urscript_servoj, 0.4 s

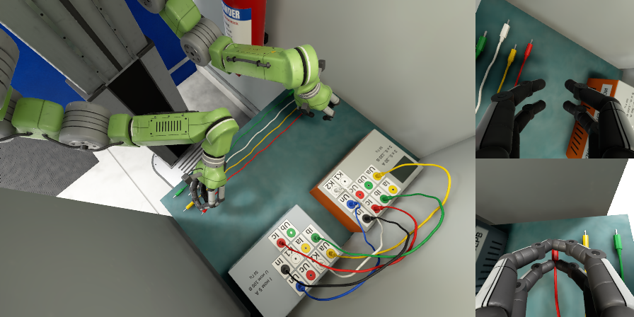R joints -43 -41 85 46 8 -135 -88, 390 -134 71, 23 -66 -71, -96 -2 -29, 0, tips 18 -7 143, 18 2 141, -18 8 145, -18 -8 145. L joints 4 -31 63 83 20 -117 -135, 478 309 112, 30 35 -89, 91 19 38, 27, tips 19 22 146, 18 -21 147, -18 -21 147, -18 21 147. Torso joints 740. Base. Camera 543 -99 746, -24 19 -95, 76 65 -6
servoj([-0.7418, -0.7108, 1.4915, 0.7983, 0.1419, -2.3595, -1.5382]) # right
rq_move(255) # right
set_thumb([0.018, -0.007, 0.143]) # right
set_index([0.018, 0.002, 0.141]) # right
set_middle([-0.018, 0.008, 0.145]) # right
set_ring([-0.018, -0.008, 0.145]) # right
servoj([0.0684, -0.5443, 1.0984, 1.4572, 0.3409, -2.0390, -2.3580]) # left
rq_move(200) # left
set_thumb([0.019, 0.022, 0.146]) # left
set_index([0.018, -0.021, 0.147]) # left
set_middle([-0.018, -0.021, 0.147]) # left
set_ring([-0.018, 0.021, 0.147]) # left
set_torso([0.740])
set_base([0.000, 0.000, 0.0000])

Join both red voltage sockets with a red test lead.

servoj([-0.6093, -0.8564, 1.5656, 0.9989, 0.1717, -2.2213, -1.5742]) # right
set_thumb([0.018, 0.024, 0.120]) # right
set_index([0.018, -0.037, 0.107]) # right
set_middle([-0.018, -0.039, 0.102]) # right
set_ring([-0.018, 0.039, 0.102]) # right
servoj([-0.0287, -0.5840, 1.0148, 1.5200, 0.1057, -1.9534, -2.5017]) # left
set_thumb([0.019, 0.021, 0.146]) # left
